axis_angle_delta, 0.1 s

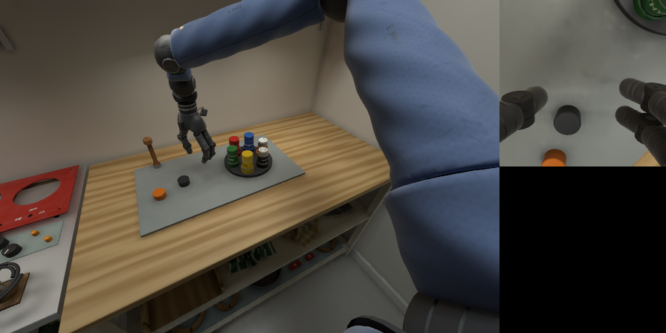R 797 -20 979, 0 0 -100, -76 -65 1, 69, tips 0 -47 176, 15 45 178, -15 45 178. Base. Camera 139 -29 1433, 73 -23 -64, -30 -95 0

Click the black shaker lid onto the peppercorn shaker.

position: -1.9 4.3 -1.9; rotation: 1.00 0.01 0.04 0.4; gripper: 7.0; thumb: 0.0 -0.1 0.0; index: 0.0 0.0 0.0; middle: 0.0 0.1 0.0
base: 0.0 0.0 0.0
